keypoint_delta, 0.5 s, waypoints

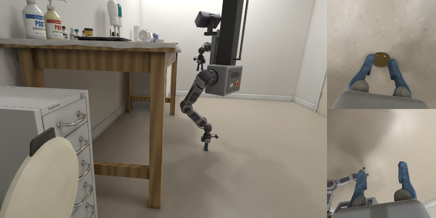R 365 152 1974, 0 100 0, 65 0 76, 72. L 374 750 1474, 0 100 -1, -4 -1 -100, 31. Base. Camera 765, 1 28 96, 100 -3 0

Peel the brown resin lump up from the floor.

R500501498501499500501499500 L500505496499500502499500492 B500500500
